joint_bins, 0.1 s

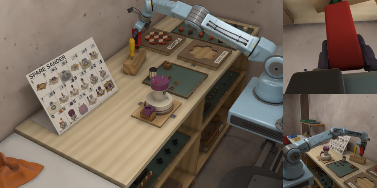R joints -6 70 -45 42 40 70 119, 839 -69 1007, 41 9 -91, -23 97 -1, 41. Torso joints 588. Base. Camera -187 1470 1948, 44 -67 -60, -84 -54 -1

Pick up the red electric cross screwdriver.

128 126 127 127 126 131 128 113 128 128 128 128
